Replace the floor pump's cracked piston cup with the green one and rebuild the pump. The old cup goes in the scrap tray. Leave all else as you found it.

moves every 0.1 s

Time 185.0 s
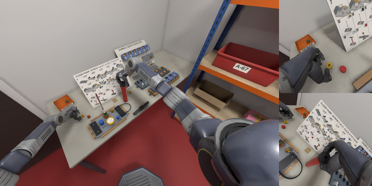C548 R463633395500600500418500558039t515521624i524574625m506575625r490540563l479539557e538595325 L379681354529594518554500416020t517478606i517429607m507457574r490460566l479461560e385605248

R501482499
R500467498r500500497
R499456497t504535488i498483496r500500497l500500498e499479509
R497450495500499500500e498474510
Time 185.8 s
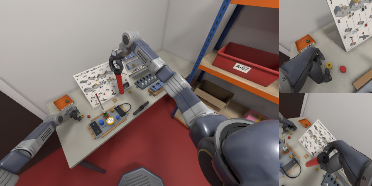C548 R458598389500600500414500551036t515522624i525573625m505573625r490541557l479540552e536580331 L379681354529594518554500416020t517478606i517429607m507457574r490460566l479461560e385605248

R487454481500493500500t503535488r500501499l500501499
R488454481500494500500
R488454482500494500500e485469502
R488454482499493500500t504536487m500482494r499501499l500501499e485466500
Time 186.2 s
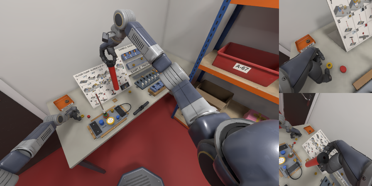C548 R452578381500600500409500542036t514522624i525573625m506573625r490542556l478541551e530568332 L379681354529594518554500416020t517478606i517429607m507457574r490460566l479461560e385605248

R487455481499493500500
R485457479500493500500
R483460476500493500500
R479468471500494501500
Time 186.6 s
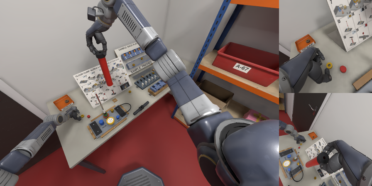C548 R445560372500600500405500532036t514522624i525573625m506573625r490542556l478542551e522555330 L380680354529594518554500416020t517478606i517429607m507457574r490460566l479461560e385605248

R475479466500496501500
R474490464500497500500
R476497466500497500500
R480500472500498500500e489499496
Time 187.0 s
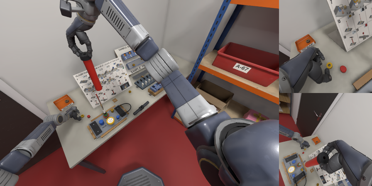C548 R433557357500600500404500528036t514522624i525573625m506573625r490542556l478542551e515553328 L380681354529594518554500416020t517478606i517429607m507457574r490460566l479461560e385605248

R486501480
R493500488
R499500494500499500500
Rt505536488r500501500
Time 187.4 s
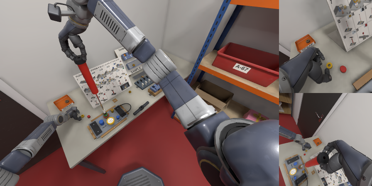C548 R430557353501600500404501527036t514522624i525573625m506573625r490542556l478542551e513553327 L380681354529594518554500416020t517478606i517429607m507457574r490460566l479461560e385605249

R502498499
hold
hold
R502500499
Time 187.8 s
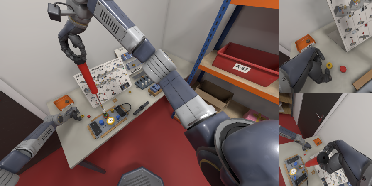C548 R430557353501600500404501527036t515522624i525573625m506573625r490543556l478542550e513553327 L380681354529594518554500416020t517478606i517429607m507457574r490460566l479461560e385605249

R503508500500500501500
R504518501500500502500
R503531500
R502539500500498500500
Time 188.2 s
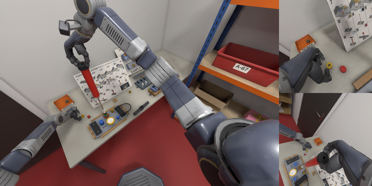C548 R430568354499600500403499526036t515522624i525573625m506573625r490543556l478542550e515560328 L380681354529594518554500416020t517478606i517429607m507457574r490460566l479461560e385605249

R501537499500491500500
R501529499500485501500
R502525499500483500500
R502525499500482500500
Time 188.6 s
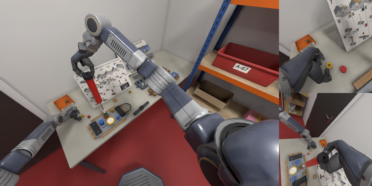C548 R430581354499600500400499504036t515522624i525573625m505573625r490543556l478542550e517570328 L380681354529594518554500416020t517478606i517429607m507457574r490460566l479461560e385605248

R502526498500482500500
R502526499500482500500
R501525499500482501500
R501524499500483501500
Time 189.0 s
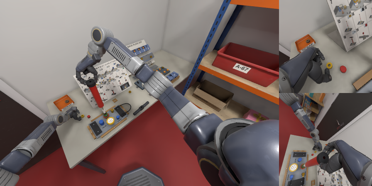C548 R430593354499600499403499477036t515522624i525573625m505573625r490543556l478542550e515575327 L380681354529594518554500416020t517478606i517429607m507457574r490460566l479461560e385605248

R502524498500483500500t504536487i496480495
R502523498500485500500
R501525499500490500500e496501498
R502526500501495500500e498508498
